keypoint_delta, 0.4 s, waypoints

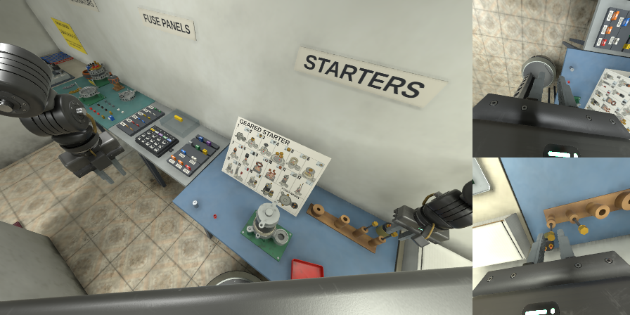R 540 627 174, 0 100 0, -81 0 59, 25. L -342 422 274, 0 100 0, 65 0 76, 26. Base. Camera 777, 0 78 63, 100 0 0

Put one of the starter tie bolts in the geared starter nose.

R500500500485500510513500490 L500500501500501499500500499 B500500500
